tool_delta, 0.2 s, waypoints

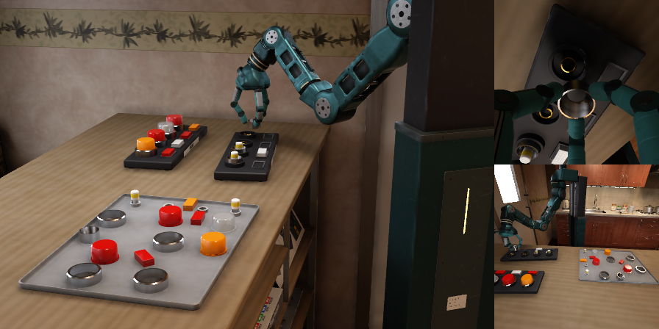R 15 479 1873, 0 100 0, 98 0 -20, 34, tips 0 -24 152, 20 12 152, -25 14 152. Base. Camera 1405, 0 31 95, 100 1 0

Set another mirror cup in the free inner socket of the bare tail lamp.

R469496500500500493486t500510496i487493494m513491494 B500500500
